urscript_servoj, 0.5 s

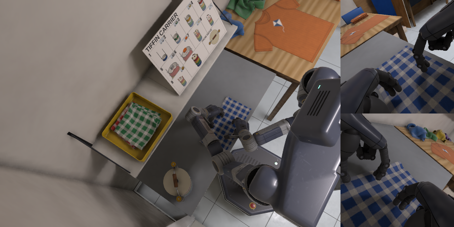R joints -15 -11 -42 91 -47 -95 123, 288 -77 29, 19 4 -98, 46 -88 6, 53, tips 15 13 124, 24 81 125, 7 81 125, -10 40 66, -21 39 60. L joints -18 36 -15 40 51 -81 -82, 403 -77 29, -24 1 -97, 26 96 -5, 53, tips 15 -13 124, 24 -81 125, 7 -81 126, -10 -40 66, -21 -40 59. Torso joints 714. Base. Camera 206 372 1484, 29 -21 -93, -82 -56 -13
servoj([-0.2533, -0.1930, -0.7285, 1.5835, -0.8250, -1.6522, 2.1544]) # right
rq_move(114) # right
set_thumb([0.015, 0.013, 0.124]) # right
set_index([0.024, 0.081, 0.125]) # right
set_middle([0.007, 0.081, 0.125]) # right
set_ring([-0.010, 0.040, 0.066]) # right
set_little([-0.021, 0.039, 0.060]) # right
servoj([-0.3130, 0.6234, -0.2543, 0.7024, 0.8908, -1.4164, -1.4357]) # left
rq_move(114) # left
set_thumb([0.015, -0.013, 0.124]) # left
set_index([0.024, -0.081, 0.125]) # left
set_middle([0.007, -0.081, 0.126]) # left
set_ring([-0.010, -0.040, 0.066]) # left
set_little([-0.021, -0.040, 0.059]) # left
set_torso([0.714])
set_base([0.000, 0.000, 0.0000])

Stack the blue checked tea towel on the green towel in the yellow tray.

servoj([-0.2489, -0.1793, -0.7275, 1.5400, -0.8147, -1.6254, 2.1742]) # right
set_middle([0.007, 0.080, 0.125]) # right
set_little([-0.021, 0.039, 0.059]) # right
servoj([-0.3247, 0.6349, -0.2508, 0.6453, 0.8980, -1.3829, -1.4662]) # left
rq_move(113) # left
set_little([-0.022, -0.040, 0.059]) # left
set_base([0.000, 0.000, 0.0002])
